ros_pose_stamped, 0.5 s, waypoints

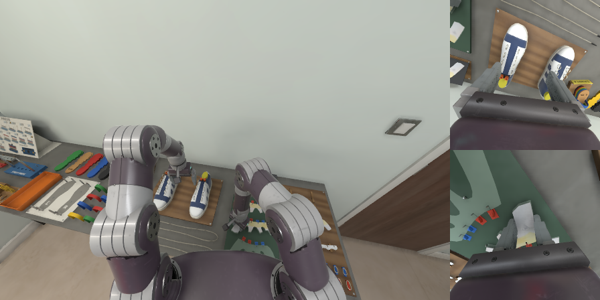R 332 -64 22, 0 0 -100, 64 77 0, 37. L 455 215 250, 0 0 -100, 0 100 0, 94. Base. Camera 25 3 884, 72 2 -69, 2 -100 0
right_pose: {position: {x: 0.3317, y: -0.0635, z: 0.0220}, orientation: {x: -0.342, y: -0.940, z: 0.002, w: 0.000}}
right_gripper: {position: 0.0367}
left_pose: {position: {x: 0.4549, y: 0.2150, z: 0.2505}, orientation: {x: 0.000, y: -1.000, z: 0.000, w: 0.001}}
left_gripper: {position: 0.0940}
base: {forward: 0.0000, left: 0.0000, turn_left: 0.000}

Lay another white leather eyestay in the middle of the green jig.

right_pose: {position: {x: 0.3310, y: -0.0633, z: 0.0157}, orientation: {x: -0.342, y: -0.940, z: 0.002, w: 0.000}}
right_gripper: {position: 0.0517}
left_pose: {position: {x: 0.4549, y: 0.2151, z: 0.2504}, orientation: {x: 0.000, y: -1.000, z: 0.000, w: 0.000}}
base: {forward: 0.0001, left: 0.0001, turn_left: 0.000}
